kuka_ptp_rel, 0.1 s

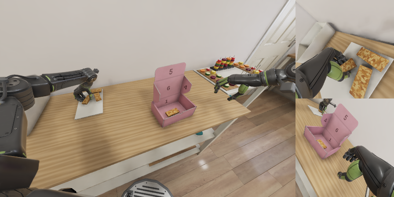R joints 79 66 -63 85 115 -68 -41, 528 -313 174, 11 17 -98, 55 81 21, 51, tips 15 14 124, 21 80 125, 4 80 125, -13 80 122, -28 83 109. L joints 99 48 -120 66 70 -84 113, 553 506 23, 0 0 -100, 4 -100 0, 30, tips 15 -23 124, 21 -68 125, 4 -68 125, -13 -67 122, -28 -64 109. Torso joints 383. Base. Head 8 43. Camera 105 11 497, 72 10 -68, 14 -99 0

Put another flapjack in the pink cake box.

R: GRIP(51.8)
L: PTP_REL {A1 0.34, A2 0.20, A3 0.06, A4 0.39, A5 -0.05, A6 -0.33, A7 0.00}
L: GRIP(15.7)
